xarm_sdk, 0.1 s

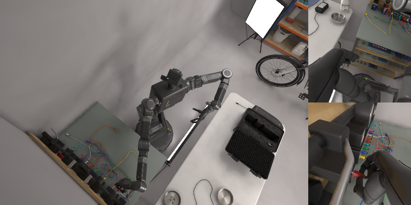R 434 -708 155, 14 -45 -88, -95 -32 1, 0, tips 18 37 105, 18 58 107, 7 45 63, -10 43 56, -22 42 51. L 237 134 257, -63 -41 -66, -71 65 27, 96, tips 15 12 123, 21 -106 124, 4 -106 125, -13 -107 122, -28 -104 102. Base. Camera 539 -696 1720, -35 35 -87, 53 84 13
right.set_servo_cartesian([434.1, -708.1, 155.3, 179.5, -28.3, -71.3])
right.set_gripper_position(0)
right.move_thumb(17.6, 36.9, 104.9)
right.move_index(18.5, 58.2, 106.6)
right.move_middle(6.5, 45.2, 62.5)
right.move_ring(-10.1, 43.1, 55.6)
right.move_little(-21.9, 41.7, 51.0)
left.set_servo_cartesian([237.2, 133.7, 257.4, 158.0, -44.5, -116.8])
left.set_gripper_position(850)
left.move_thumb(15.0, 12.0, 123.1)
left.move_index(21.1, -105.7, 124.2)
left.move_middle(4.0, -106.2, 125.3)
left.move_ring(-12.5, -106.9, 121.5)
left.move_little(-28.1, -104.4, 102.2)
base.move(0.0, 0.0, 0.0)

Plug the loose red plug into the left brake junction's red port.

right.set_servo_cartesian([435.9, -711.7, 155.9, 179.5, -28.3, -71.3])
right.move_thumb(22.5, 64.0, 83.4)
right.move_index(25.6, 30.5, 84.8)
right.move_middle(6.5, 44.4, 63.0)
right.move_ring(-10.4, 42.6, 55.7)
right.move_little(-21.3, 41.3, 51.8)
left.set_servo_cartesian([237.0, 134.0, 257.5, 158.0, -44.5, -116.8])
